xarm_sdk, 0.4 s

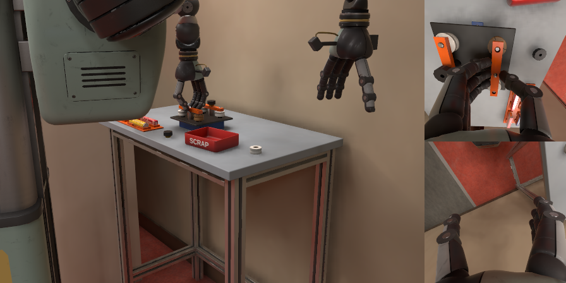R 563 61 183, 0 0 -100, 0 100 0, 126, tips 0 -75 145, 23 74 147, 0 74 147, -23 74 147. L 342 590 79, 1 -1 -100, -94 -35 0, 12, tips 0 16 144, 23 -14 146, 0 -14 146, -23 -14 146. Base. Camera 24 -720 353, 27 92 -28, 96 -29 -1
right.set_servo_cartesian([562.9, 61.3, 183.1, -179.9, -0.1, 180.0])
right.set_gripper_position(850)
right.move_thumb(0.0, -75.3, 145.1)
right.move_index(23.0, 73.6, 146.7)
right.move_middle(0.0, 73.6, 146.7)
right.move_ring(-23.0, 73.6, 146.7)
left.set_servo_cartesian([341.6, 589.6, 78.8, -179.8, -0.6, -69.6])
left.set_gripper_position(83)
left.move_thumb(0.0, 15.8, 143.7)
left.move_index(23.0, -14.5, 146.4)
left.move_middle(0.0, -14.2, 146.4)
left.move_ring(-23.0, -14.3, 145.9)
base.move(0.0, 0.0, 0.0)

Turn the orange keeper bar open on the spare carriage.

right.set_servo_cartesian([562.6, 61.1, 183.4, -179.8, -0.1, 180.0])
left.set_servo_cartesian([341.1, 589.0, 87.7, -179.6, -0.6, -88.6])
left.set_gripper_position(0)
left.move_thumb(0.0, -19.4, 120.4)
left.move_index(23.0, 5.4, 136.5)
left.move_middle(0.0, 5.4, 137.0)
left.move_ring(-23.0, 5.0, 137.1)
base.move(0.0, 0.1, 0.0)
